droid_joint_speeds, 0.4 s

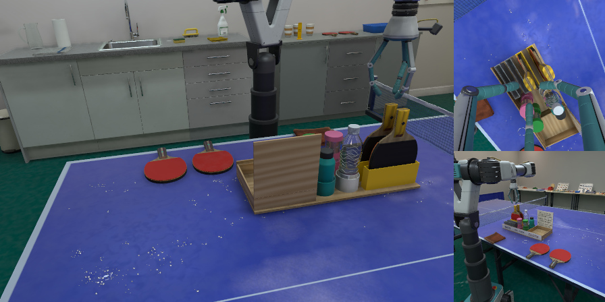R joints 94 17 -97 58 -86 87 -61, 658 -41 287, 2 -2 -100, 20 -98 2, 45, tips 0 -29 199, 25 14 200, -25 14 200. Torso joints 452. Base. Camera 1224 -905 576, -78 44 -44, 51 86 -4

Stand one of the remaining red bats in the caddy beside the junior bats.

[0.00, -0.02, 0.00, -0.01, 0.00, 0.01, 0.00, 0.75, 0.000, 0.000, 0.000, 0.000, 0.000, 0.000, 0.000, 0.000, 0.000, 0.000, -0.036, 0.066, -0.396]
